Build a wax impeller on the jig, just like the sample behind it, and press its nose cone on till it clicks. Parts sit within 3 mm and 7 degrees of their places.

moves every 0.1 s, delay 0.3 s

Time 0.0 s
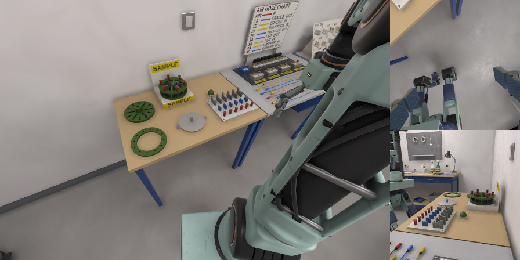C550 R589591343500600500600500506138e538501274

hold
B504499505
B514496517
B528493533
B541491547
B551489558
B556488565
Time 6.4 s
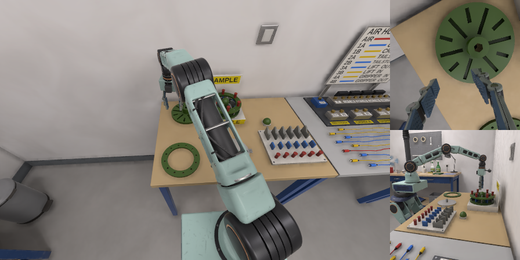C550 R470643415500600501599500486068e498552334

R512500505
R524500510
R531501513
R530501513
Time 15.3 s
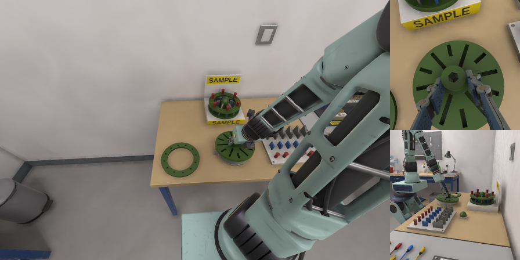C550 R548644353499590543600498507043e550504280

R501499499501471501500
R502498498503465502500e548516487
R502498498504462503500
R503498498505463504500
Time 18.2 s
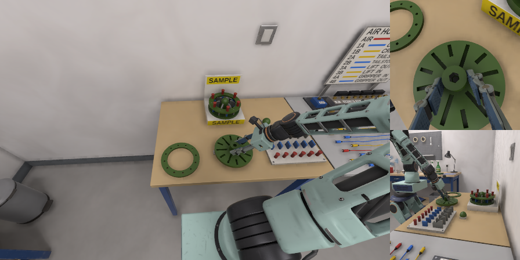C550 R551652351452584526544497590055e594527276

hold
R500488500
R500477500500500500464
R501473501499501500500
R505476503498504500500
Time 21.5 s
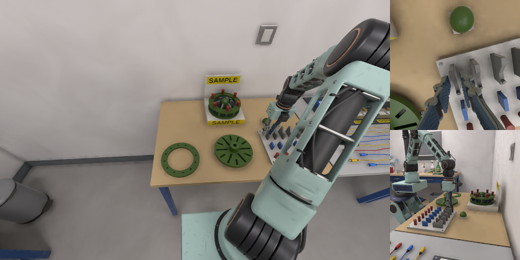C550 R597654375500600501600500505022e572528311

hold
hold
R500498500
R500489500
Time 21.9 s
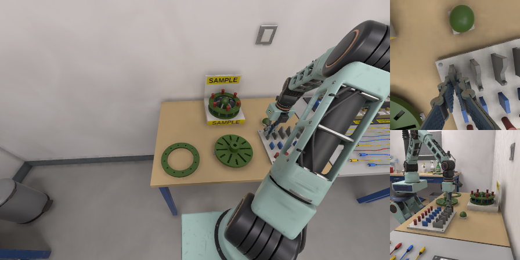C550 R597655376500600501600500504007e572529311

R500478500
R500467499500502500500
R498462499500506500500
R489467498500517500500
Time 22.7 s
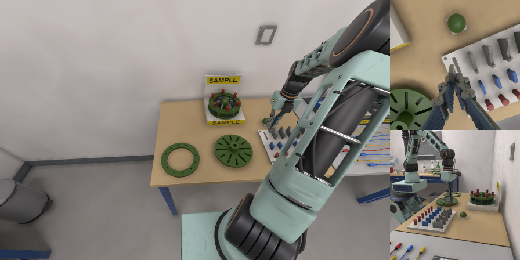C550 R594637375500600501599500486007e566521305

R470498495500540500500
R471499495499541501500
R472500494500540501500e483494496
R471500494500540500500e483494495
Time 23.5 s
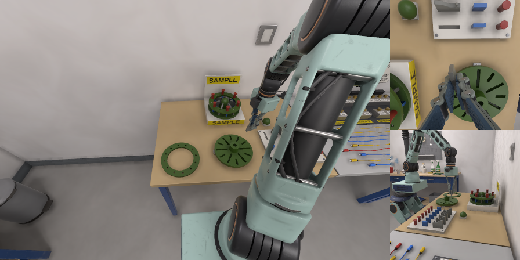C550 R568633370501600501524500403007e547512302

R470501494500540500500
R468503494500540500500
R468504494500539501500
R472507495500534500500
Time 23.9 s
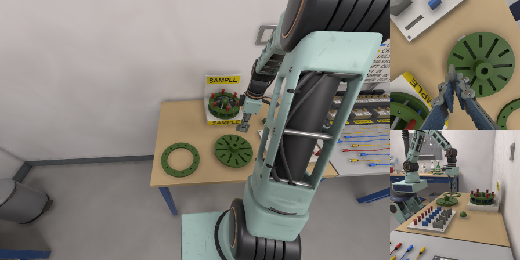C550 R556633368500600501465501406007e538510300

R477512495500527500500
R486521497500517500500
R496525499
R500522500500501501500
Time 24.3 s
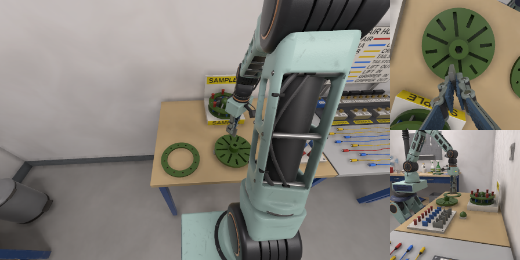C550 R543636366500600500422501438007e530509299

R500516500
R500508500
hold
hold
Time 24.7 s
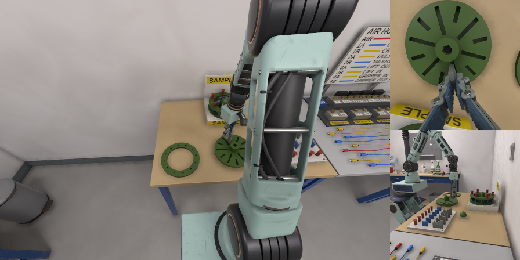C550 R540646365500600500416500446007e528512304

R500506499
R500511498
R500512499
R500510500
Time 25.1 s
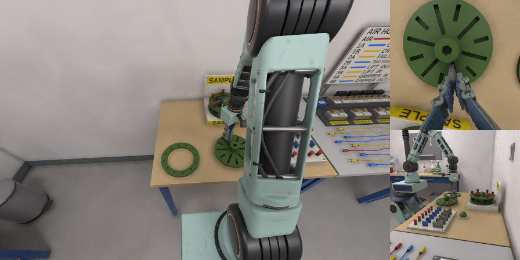C550 R540647365500600501416500446007e529512306

R500506500
hold
hold
R500501500500500500514
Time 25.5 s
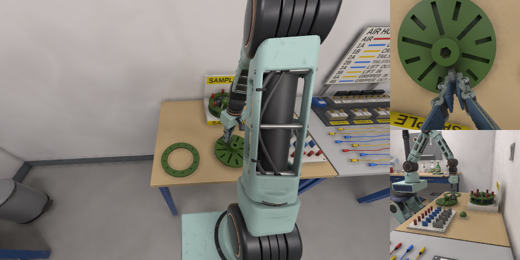C550 R540652365500600500416500446007e529514309

R500501500500500500513
hold
hold
hold
hold
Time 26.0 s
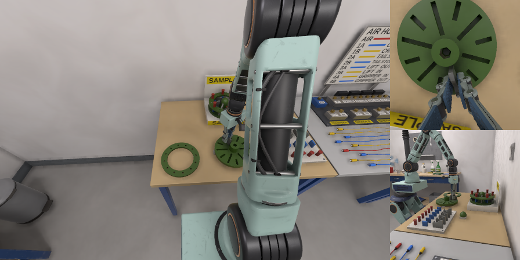C550 R540652365500600500416500446018e529514309

R500493500
R500482500
R501475500500499499505
R503475501499497499500
R511480502499489500500
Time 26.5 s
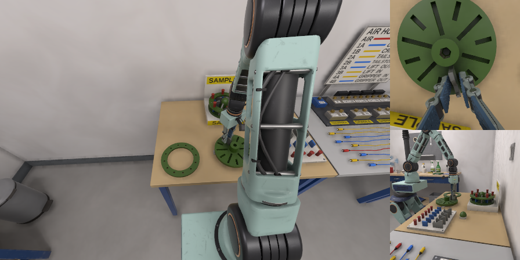C550 R540651364500600500416500446020e529514308

R524486504500476500497
R534491506500467500500
R537495507499462500500e526503504
R536499506499461500500e526505505
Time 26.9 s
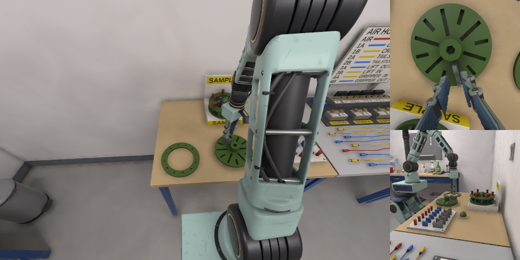C550 R543641365501600500420500440025e529510302

R536500506500460500500
R534500506500460500500
R532500506500461500500
R532500506500460500500
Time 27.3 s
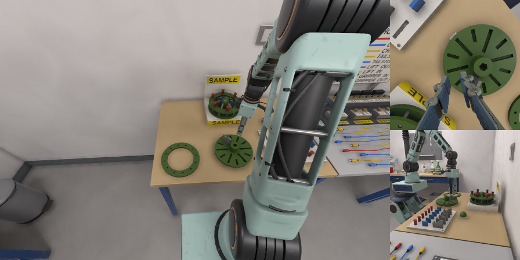C550 R557638367501600500462500407022e539511303

R531500506500460500500
R531500505500461500500
R532501505500461500500
R534500506500460500500
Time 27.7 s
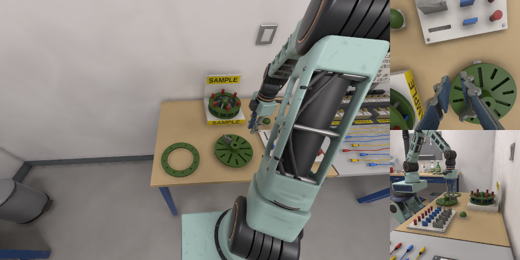C550 R572638370500600500521500402022e548514304

R533500506500460500500
R535501507501460500500
R536502506500461500500
R535504506500464500500
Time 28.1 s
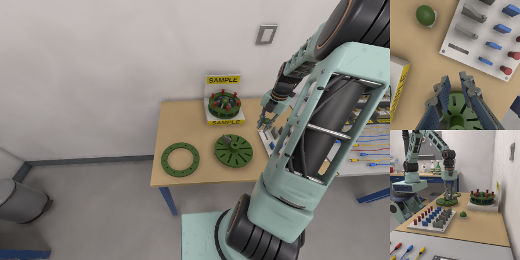C550 R586638372500600500572500430022e558517305

R531507506500469500500e527516500
R523509504501477499500
R513510502501487499500
R504508501500495500500
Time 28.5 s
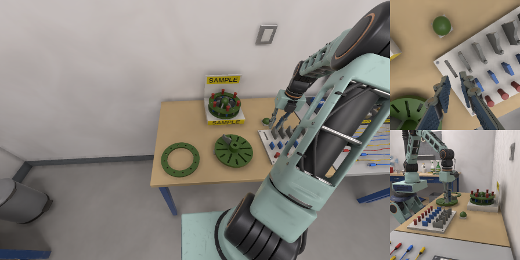C550 R602639375500600500598500481022e570523306

hold
R500501500
hold
hold
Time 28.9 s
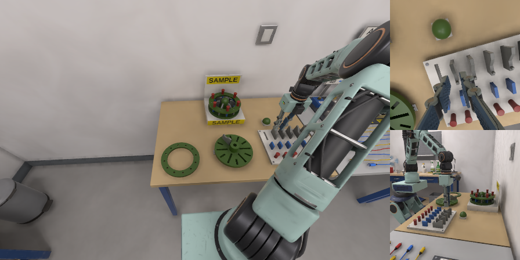C550 R608643376500600501600500504022e576528306

R499509500
R499519500
R499523500
R500521500
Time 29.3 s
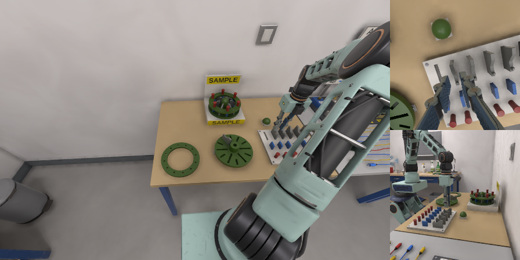C550 R608643376500600500600500504022e576528307

R500517500
R500511500501499500478
R500505500
hold
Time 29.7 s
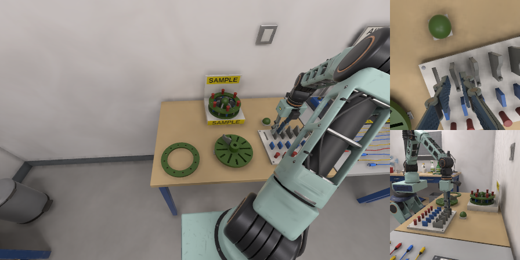C550 R608651376500600500600500504022e578531309

R500500500
hold
hold
R500498500
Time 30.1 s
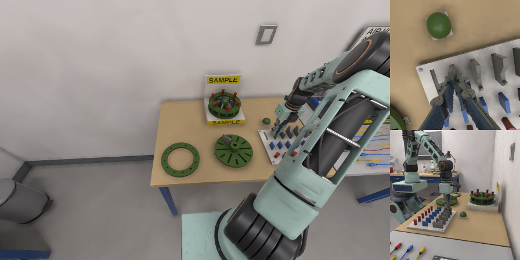C550 R608654376500600501600500505008e579533310

R500488500
R500476500
R500466500500502499500
R497461499499504500500
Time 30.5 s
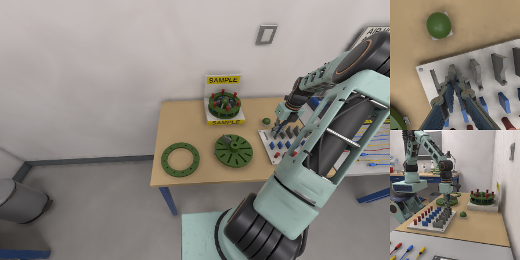C550 R608654376500600501600500505007e579532310

R485466495499510500500
R471475491500517500500
R456485486500525500500
R447491482500531501500
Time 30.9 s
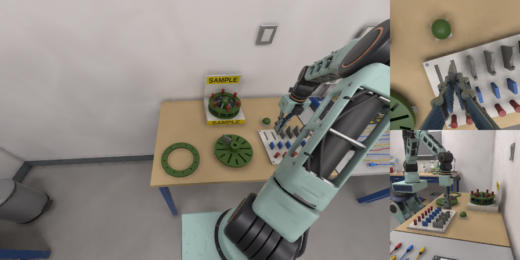C550 R607641376500600501600500502007e575526306

R443497481500535501500
R442499480499537501500
R444500481499537501500
R442500481499538501500
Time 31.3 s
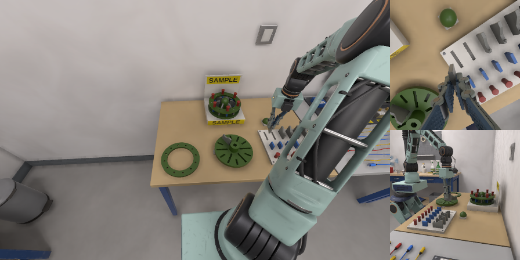C550 R590633370501600502595500468007e562516300

R442500481499537500500
R443500481500536500500
R446502482500533501500
R451504483500529501500
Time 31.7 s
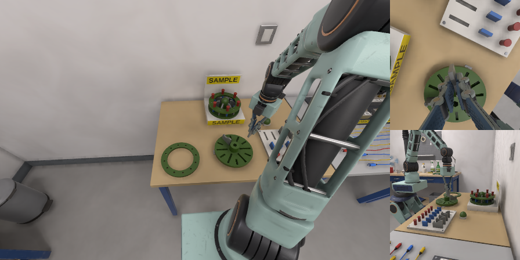C550 R565633362500600501563500423007e547508295

R461508487500522501500
R472512491500515501500
R485520495499509501500
R495526498e504507519
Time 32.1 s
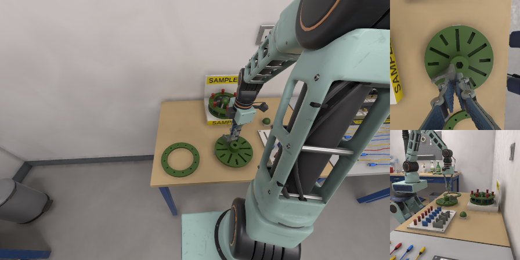C550 R541634355501600501519501402007e536504289

R500523500
R501516501
R500508500501500500500
R500502500
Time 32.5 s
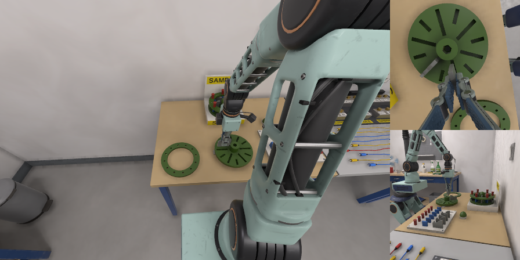C550 R533642352501600500504500400007e534506294

hold
hold
R500506500
R500511500
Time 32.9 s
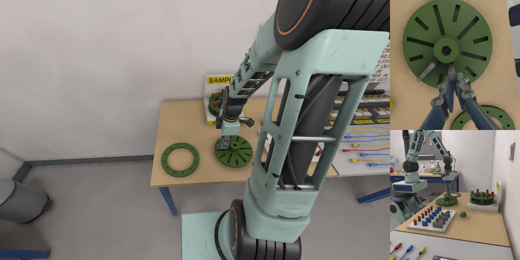C550 R533647352500600500504500400007e535508297

R500512500
R500510499
R500505499
hold
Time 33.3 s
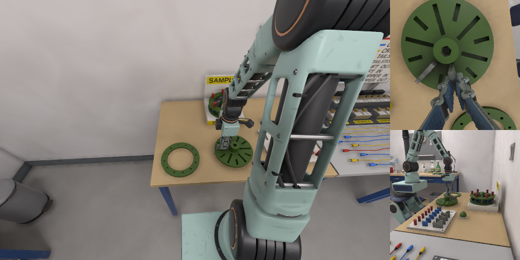C550 R533649352500600500504500400007e535509299

R500501500
hold
R500501500500500500514
R500501500500500500513
hold
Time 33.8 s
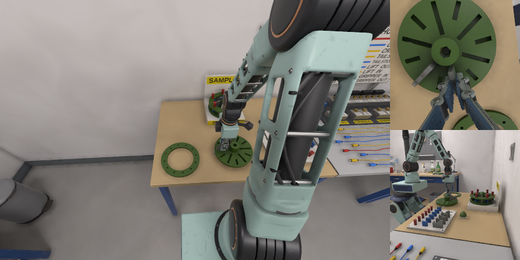C550 R533651352500600501504501400007e535510301

hold
R500498500
R500487500
R501475500
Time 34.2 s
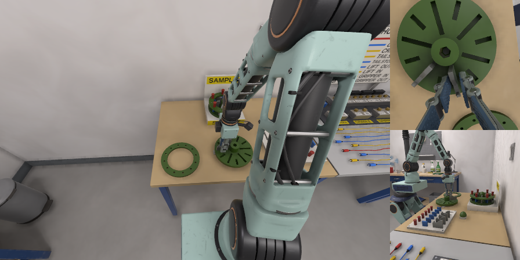C550 R533652352500600500504500400020e535510301

R503473501500498500500
R509477503500495500505
R525483508499488500500
R541489512499481500500
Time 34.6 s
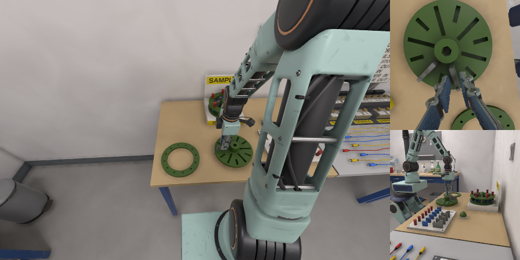C550 R534645352500600501505501400020e535507296

R554495516499474500497
R558499517500470500500
R559500518500467500500
R559500518500466499500
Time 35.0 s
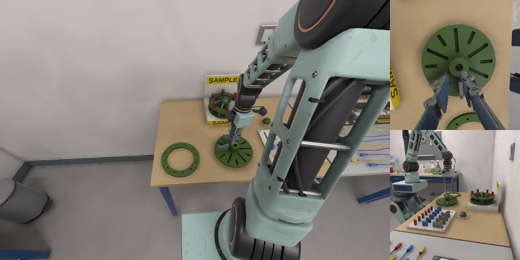C550 R547638356500600500526500404025e538506292

R559500518501465499500e535514510
R559500518501464500500e538516509
R561500518500464499500e538519509
R560501518500465499500e536522509
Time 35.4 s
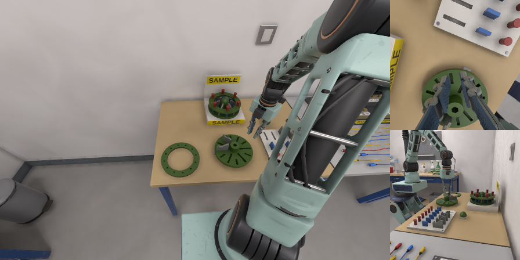C550 R573638363500600500569500427022e551511298

R558501517500468499500e535524509
R554502516501472500500
R545505514501478500500
R536508511501484499500
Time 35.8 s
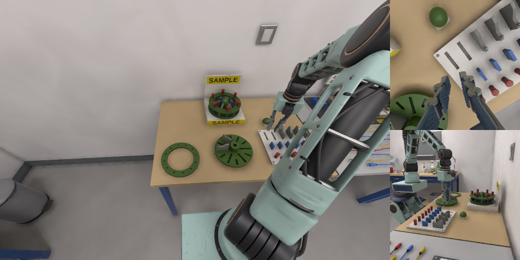C550 R599638371500600500596500472022e568519302

R520510507501490499500
R509511503500495499500
R502507501
hold
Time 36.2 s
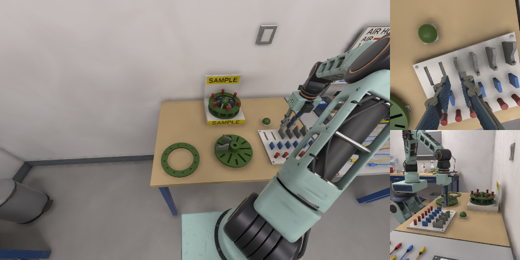C550 R617640376499600501600501502022e580530305

hold
R500510500
R500519500
R499523500
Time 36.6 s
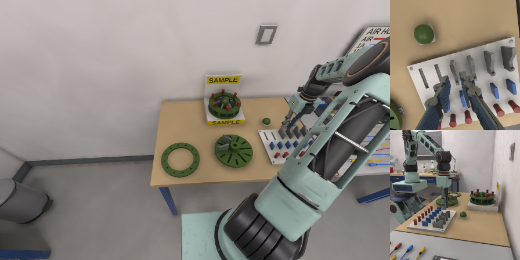C550 R619643376500600500600500504022e582533307

R499521500
R500517500
R500510500501500500478
R500505500
